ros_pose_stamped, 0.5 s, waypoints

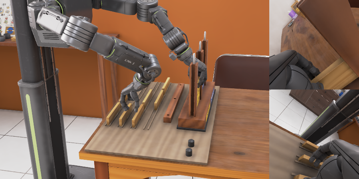R 410 -216 862, 6 0 -100, -95 31 -6, 31, tips 13 18 104, 20 61 106, 5 61 105, -8 34 55, -18 33 50. L 638 -64 922, -2 1 -100, -100 -6 2, 6, tips 13 -27 105, 21 -45 106, 5 -46 105, -8 -36 47, -18 -35 43. Base. Camera 828 -1475 1479, -28 88 -38, 96 29 -3
right_pose: {position: {x: 0.4100, y: -0.2158, z: 0.8615}, orientation: {x: -0.586, y: 0.810, z: -0.017, w: 0.027}}
right_gripper: {position: 0.0305}
right_thumb: {thumb_x: 0.0127, thumb_y: 0.0176, thumb_z: 0.1045}
right_index: {index_x: 0.0200, index_y: 0.0607, index_z: 0.1056}
right_middle: {middle_x: 0.0055, middle_y: 0.0607, middle_z: 0.1049}
right_ring: {ring_x: -0.0084, ring_y: 0.0340, ring_z: 0.0554}
right_little: {little_x: -0.0175, little_y: 0.0332, little_z: 0.0502}
left_pose: {position: {x: 0.6379, y: -0.0638, z: 0.9215}, orientation: {x: 0.727, y: -0.687, z: -0.008, w: 0.003}}
left_gripper: {position: 0.0060}
left_thumb: {thumb_x: 0.0129, thumb_y: -0.0272, thumb_z: 0.1045}
left_index: {index_x: 0.0208, index_y: -0.0452, index_z: 0.1064}
left_middle: {middle_x: 0.0051, middle_y: -0.0462, middle_z: 0.1052}
left_ring: {ring_x: -0.0085, ring_y: -0.0360, ring_z: 0.0470}
left_little: {little_x: -0.0183, little_y: -0.0353, little_z: 0.0425}
base: {forward: 0.0000, left: 0.0000, turn_left: 0.000}

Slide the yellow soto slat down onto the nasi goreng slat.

right_pose: {position: {x: 0.4103, y: -0.2158, z: 0.8614}, orientation: {x: -0.586, y: 0.810, z: -0.017, w: 0.027}}
right_thumb: {thumb_x: 0.0129, thumb_y: 0.0174, thumb_z: 0.1045}
right_index: {index_x: 0.0200, index_y: 0.0608, index_z: 0.1056}
right_middle: {middle_x: 0.0055, middle_y: 0.0608, middle_z: 0.1049}
right_ring: {ring_x: -0.0084, ring_y: 0.0342, ring_z: 0.0554}
right_little: {little_x: -0.0172, little_y: 0.0332, little_z: 0.0504}
left_pose: {position: {x: 0.6380, y: -0.0645, z: 0.9252}, orientation: {x: 0.727, y: -0.687, z: -0.009, w: 0.003}}
left_gripper: {position: 0.0129}
left_thumb: {thumb_x: 0.0126, thumb_y: -0.0240, thumb_z: 0.1047}
left_index: {index_x: 0.0208, index_y: -0.0484, index_z: 0.1064}
left_middle: {middle_x: 0.0054, middle_y: -0.0491, middle_z: 0.1055}
left_ring: {ring_x: -0.0087, ring_y: -0.0354, ring_z: 0.0468}
left_little: {little_x: -0.0180, little_y: -0.0353, little_z: 0.0424}
